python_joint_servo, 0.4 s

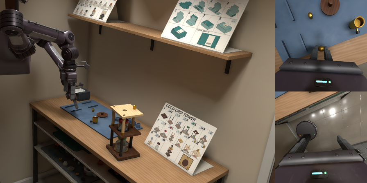R joints 31 129 -30 140 -68 26 124, 268 -396 415, 0 0 -100, 0 -100 0, 110. L joints 72 40 -117 92 -34 -27 124, 494 178 86, 34 -6 -94, -17 -99 0, 19. Torso joints 913. Base. Camera -167 -1895 997, 46 82 -33, 88 -46 10
right.servo_j([0.539, 2.256, -0.515, 2.436, -1.185, 0.460, 2.173])
right.gripper.move(0.110)
left.servo_j([1.256, 0.702, -2.049, 1.601, -0.586, -0.478, 2.160])
left.gripper.move(0.019)
torso.move(0.913)
base.move(0.000, 0.000, 0.000)

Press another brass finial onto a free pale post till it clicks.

right.servo_j([0.538, 2.255, -0.516, 2.436, -1.184, 0.458, 2.173])
left.servo_j([1.267, 0.711, -2.039, 1.619, -0.609, -0.480, 2.168])
left.gripper.move(0.000)
